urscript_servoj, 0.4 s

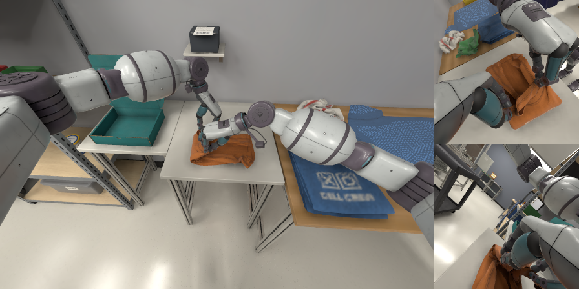R joints 82 42 -65 110 93 -47 -44, 640 37 94, 14 32 -94, -5 95 32, 0, tips 21 47 154, 30 65 156, 5 60 155. L joints 112 27 -93 77 101 -77 -41, 770 63 85, -13 38 -91, 4 92 38, 1, tips 22 -48 152, 30 -69 153, 6 -70 153. Torso joints 432. Base. Head 0 48. Camera 217 0 584, 67 0 -74, 0 -100 0
servoj([1.4267, 0.7364, -1.1337, 1.9143, 1.6230, -0.8259, -0.7702]) # right
rq_move(255) # right
set_thumb([0.021, 0.047, 0.154]) # right
set_index([0.030, 0.065, 0.156]) # right
set_middle([0.005, 0.060, 0.155]) # right
servoj([1.9462, 0.4720, -1.6185, 1.3353, 1.7641, -1.3481, -0.7176]) # left
rq_move(253) # left
set_thumb([0.022, -0.048, 0.152]) # left
set_index([0.030, -0.069, 0.153]) # left
set_middle([0.006, -0.070, 0.153]) # left
set_torso([0.432])
set_base([0.000, 0.000, 0.0000])
set_head([0.0005, 0.8389])

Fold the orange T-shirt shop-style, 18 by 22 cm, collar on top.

servoj([1.3642, 0.7861, -1.0739, 1.9028, 1.7548, -0.8137, -0.9080]) # right
set_thumb([0.025, 0.080, 0.140]) # right
set_index([0.028, 0.042, 0.146]) # right
set_middle([0.007, 0.052, 0.150]) # right
servoj([1.9637, 0.4147, -1.6455, 1.3180, 1.7398, -1.3544, -0.6691]) # left
rq_move(255) # left
set_thumb([0.023, -0.056, 0.150]) # left
set_index([0.030, -0.064, 0.151]) # left
set_middle([0.006, -0.068, 0.153]) # left
set_base([0.000, 0.000, 0.0002])
